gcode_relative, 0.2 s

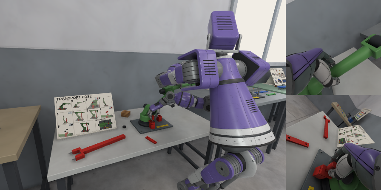R 455 159 109, 25 1 -97, 18 98 6, 13, tips 15 32 124, 25 61 126, 6 58 124, -10 43 56. L 559 -152 320, 0 -18 -98, -100 1 -1, 29, tips 15 -22 124, 24 -67 126, 6 -67 125, -10 -43 55. Base. Camera -475 710 614, 86 -42 -29, -43 -90 4

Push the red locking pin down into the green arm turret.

T1 G91 G1 X0.4 Y-0.7 Z-1.0 A-0.5 B-1.1 C0.0 S0.0
T2 G91 G1 X0.0 Y0.0 Z0.0 A0.0 B0.0 C0.0 S14.6
